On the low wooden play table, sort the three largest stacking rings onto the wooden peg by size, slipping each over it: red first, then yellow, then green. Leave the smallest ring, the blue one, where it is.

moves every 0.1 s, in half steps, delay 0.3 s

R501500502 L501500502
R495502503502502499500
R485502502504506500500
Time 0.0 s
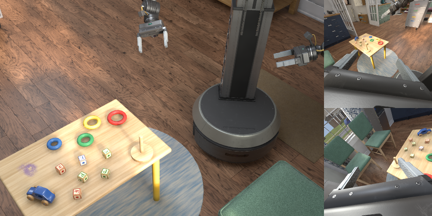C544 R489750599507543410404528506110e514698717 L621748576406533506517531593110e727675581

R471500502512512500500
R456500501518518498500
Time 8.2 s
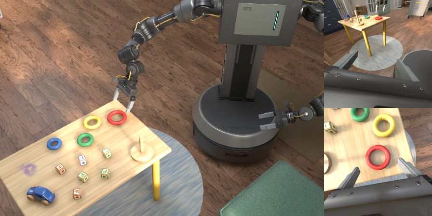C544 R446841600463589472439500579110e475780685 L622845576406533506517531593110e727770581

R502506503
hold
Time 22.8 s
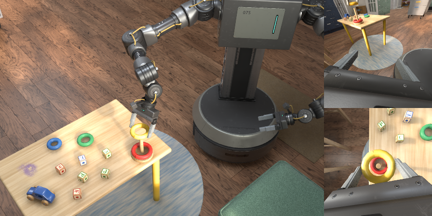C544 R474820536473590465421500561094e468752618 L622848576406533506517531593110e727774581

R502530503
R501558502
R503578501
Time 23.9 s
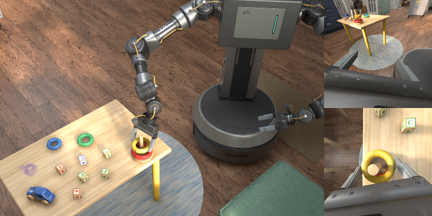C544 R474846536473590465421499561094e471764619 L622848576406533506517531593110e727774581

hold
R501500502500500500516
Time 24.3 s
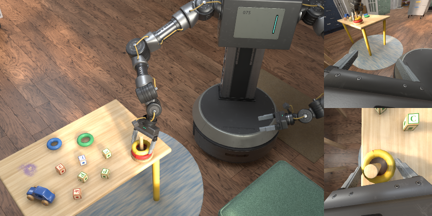C544 R474848536472589465421499561094e472765619 L622848576406533506517531593110e727774581

hold
hold
hold
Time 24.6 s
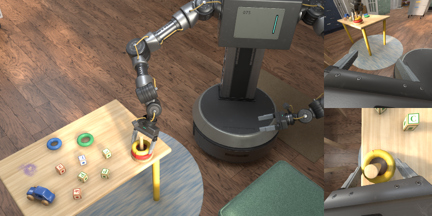C544 R474848536472590465421499561098e472765619 L622848576406533506517531593110e727775581

R503484505
R505464508
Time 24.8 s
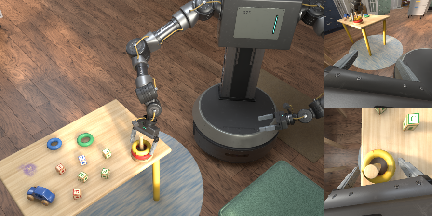C544 R474848536472590465421499561110e472765619 L622848576406533506517531593110e727775581

R505434511
R500412519
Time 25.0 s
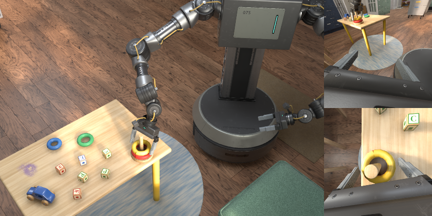C544 R475848536472590465421499561110e472765619 L622848576406533506517531593110e727775581

R486398523500502500500
R467402530502504499500
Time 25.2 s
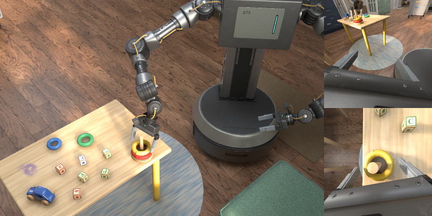C544 R475843537473589465421500561110e471764620 L621848576406533506517531593110e727775581

R441418534501508497500
R420434538501510497500
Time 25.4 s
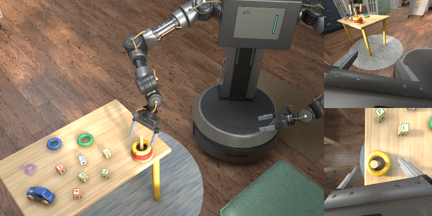C544 R475833539472589465421500561110e468760621 L622848576406533506517531593110e727775581

R404454539502510499500
R397470539502510499500
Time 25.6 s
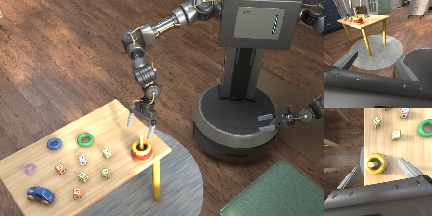C544 R471823542472590465422500562110e466754623 L622848576406533506517531593110e727775581

R395484535502510499500
R390494536502510499500
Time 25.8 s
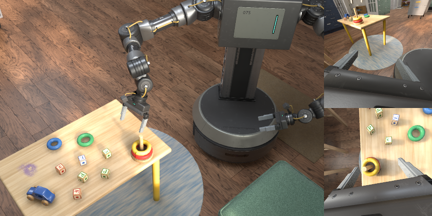C544 R461817546472590466424500565110e463750628 L622848576406533506517531593110e727775581

R392502535502510499500
R391506533500510500500
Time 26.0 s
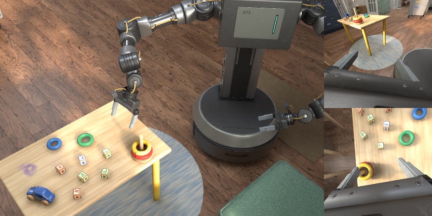C544 R450815549471590468426500568110e460747633 L622848576406533506517531593110e727775581

R394510531500510500500
R401512531500508500500
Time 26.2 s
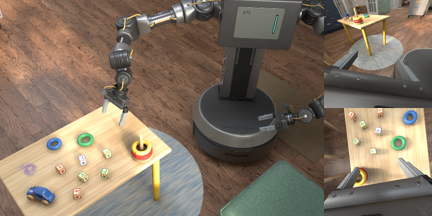C544 R439814552471591470429500570110e459745636 L622848576406533506517531593110e727775581

R419512525
R439512519
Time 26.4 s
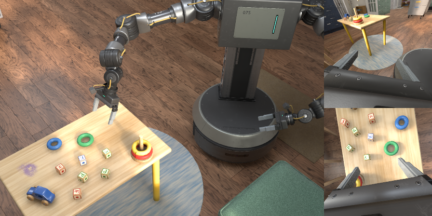C544 R427815556470591471431500573110e458744638 L622848576406533506517531593110e727774581

R465508512
R484504508
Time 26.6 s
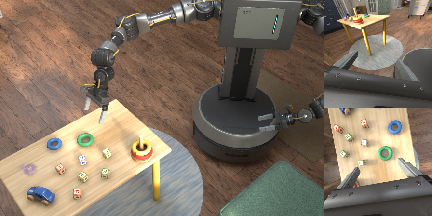C544 R416816558470591472433500575110e458744638 L622848576406533506517531593110e727774581

R496502505
hold
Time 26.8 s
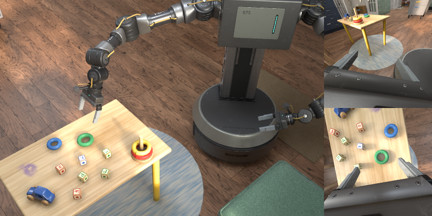C544 R410818560470591472433500575110e459744637 L621848576406533506517531593110e727774581

R502500503500502500500
hold
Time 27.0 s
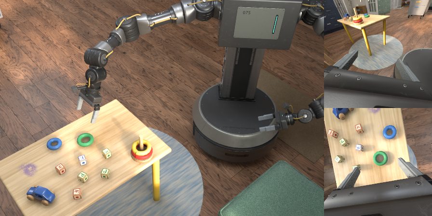C544 R409818560469591472433500574110e459744636 L622848576406533506517531593110e727774581

hold
hold
